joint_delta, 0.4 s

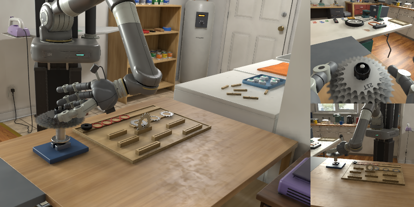R joints -30 61 -9 80 -82 105 -161, 623 9 149, -6 -93 -35, -100 5 1, 108, tips 0 -66 177, 30 108 169, 0 65 178, -30 109 168. Torso joints 786. Base. Camera 1655 -3 529, -91 27 -32, 26 96 7

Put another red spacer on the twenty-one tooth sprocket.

R499491500505502502493493t500502500i500517488m500489500r500515489 B500500500
